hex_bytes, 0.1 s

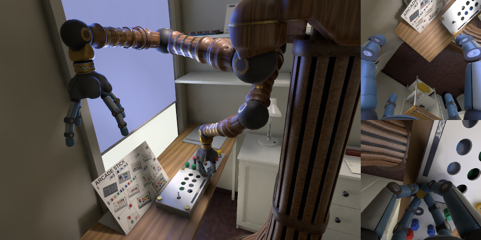R 106 804 1044, 0 100 0, -56 0 83, 19, tips 0 -20 180, 20 -4 178, 4 18 178, -20 7 180. L -291 273 635, 0 100 0, 47 0 88, 195, tips 0 110 179, 110 0 179, 0 -110 179, -110 0 179. Base. Camera 1722, -3 39 92, 100 7 0

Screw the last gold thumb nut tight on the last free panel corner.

7F77FF7FD8067FAA04F968008008008017F47FF8008008008008008007FA8037FD800800800000800800800800800800800800800800800800800800800
